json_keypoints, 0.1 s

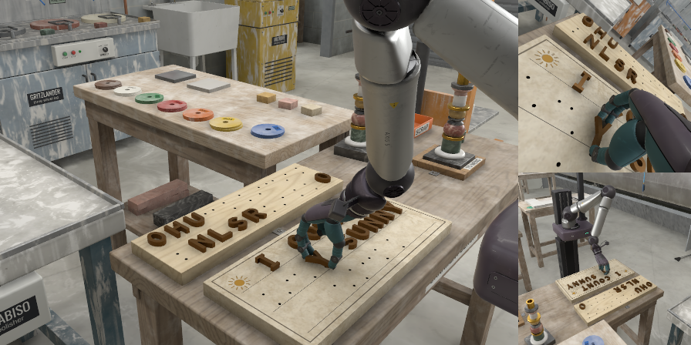R 454 75 47, 0 0 -100, 100 8 0, 40, tips 15 17 124, 24 72 125, 6 72 125, -10 43 56, -22 42 50. Base. Camera -52 713 601, 66 -62 -43, -68 -73 1
{"arm": {"points": [453.2, 75.5, 167.2, 423.5, 72.8, 47.1, 483.7, 77.5, 47.3], "thumb": [15.1, 16.9, 124.3], "index": [24.4, 72.1, 125.4], "middle": [6.3, 72.4, 125.3], "ring": [-9.6, 42.8, 55.8], "little": [-21.9, 41.8, 50.5]}, "base": [0.0, 0.0, 0.000]}

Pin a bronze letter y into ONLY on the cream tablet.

{"arm": {"points": [453.1, 75.5, 162.9, 431.0, 73.4, 42.8, 476.2, 77.0, 43.0], "thumb": [15.9, 29.6, 122.3], "index": [22.9, 65.2, 123.7], "middle": [6.1, 66.5, 123.6], "ring": [-9.7, 43.0, 55.7], "little": [-21.3, 41.0, 51.0]}, "base": [-0.1, 0.0, 0.000]}
